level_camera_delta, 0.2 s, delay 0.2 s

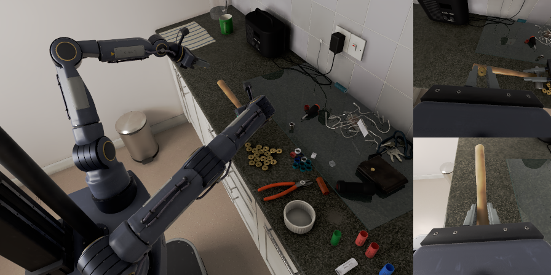R 19 777 873, -27 64 72, 93 -3 37, 24. L -115 638 1039, 67 67 33, 44 0 -90, 19. Camera 844, -12 72 69, 99 17 0

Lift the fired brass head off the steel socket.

R498539510499501503476 L500500499500500500481
